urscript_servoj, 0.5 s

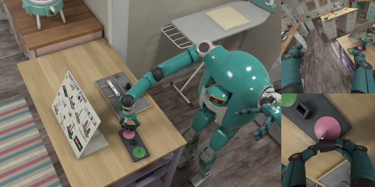R joints 64 30 -29 60 55 -101 78, 568 -203 840, -7 10 -99, 61 -78 -12, 35, tips 0 -26 145, 12 26 146, -12 26 146. L joints 32 87 45 137 -89 87 -64, 355 298 1314, 90 -24 -38, -35 -89 -28, 126, tips 0 75 145, 12 -74 147, -12 -74 147. Torso joints 478. Base. Camera 1137 537 2207, -43 -51 -75, -81 58 7
servoj([1.1149, 0.5254, -0.5111, 1.0483, 0.9633, -1.7680, 1.3622]) # right
rq_move(184) # right
set_thumb([0.000, -0.026, 0.145]) # right
set_index([0.012, 0.026, 0.146]) # right
set_middle([-0.012, 0.026, 0.146]) # right
servoj([0.5652, 1.5104, 0.7804, 2.3982, -1.5539, 1.5156, -1.1168]) # left
rq_move(0) # left
set_thumb([0.000, 0.075, 0.145]) # left
set_index([0.012, -0.074, 0.147]) # left
set_middle([-0.012, -0.074, 0.147]) # left
set_torso([0.478])
set_base([0.000, 0.000, 0.0000])

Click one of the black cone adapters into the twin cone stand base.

servoj([1.0996, 0.5454, -0.5006, 1.1203, 0.9759, -1.8066, 1.3795]) # right
rq_move(215) # right
set_thumb([0.000, -0.017, 0.142]) # right
set_index([0.012, 0.018, 0.144]) # right
set_middle([-0.012, 0.018, 0.145]) # right
set_base([0.000, 0.000, -0.0001])
